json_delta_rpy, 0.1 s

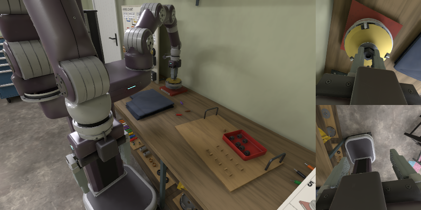R 375 -170 236, 0 0 -100, 0 -100 0, 94. L -111 646 123, 0 0 -100, 5 -100 0, 21. Base. Camera 627 -252 555, -61 60 -51, 70 72 1

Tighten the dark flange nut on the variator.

{"left": {"position": {"x": 0.0, "y": 0.0, "z": -0.3}, "rotation": {"roll": 0.0, "pitch": 0.0, "yaw": -10.9}, "grip": 0.00}}
